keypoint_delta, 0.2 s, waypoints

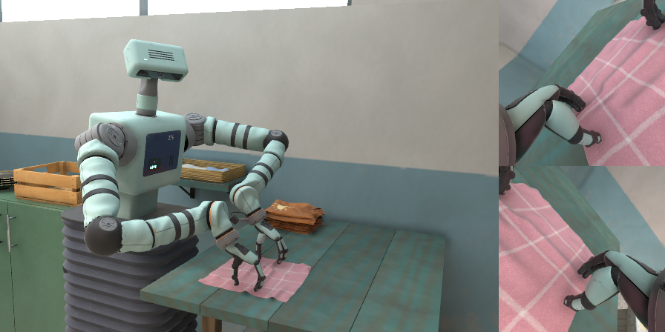R 7 507 1161, -1 100 0, 93 1 -37, 44, tips 13 11 104, 17 67 105, 4 69 105. L 75 507 1354, -2 100 0, -93 -2 37, 51, tips 13 -7 105, 18 -71 106, 4 -71 105. Base. Camera 1324, 0 16 99, 100 -3 0

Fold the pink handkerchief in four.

R499498500508500498495499502t500503500i500498500m500498500 L500497499510501497493500505t500494499i500503499m500502499 B500501500
